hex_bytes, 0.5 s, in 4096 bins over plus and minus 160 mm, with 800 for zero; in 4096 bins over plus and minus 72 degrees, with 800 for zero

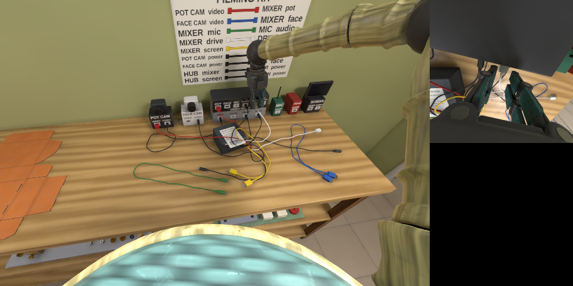R 205 501 711, 16 99 -7, 98 -14 15, 28. Base. Head 3 48. Camera 636, 0 75 67, 100 0 0

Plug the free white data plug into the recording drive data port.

72381366B8A47F47ECC0B800800800800800
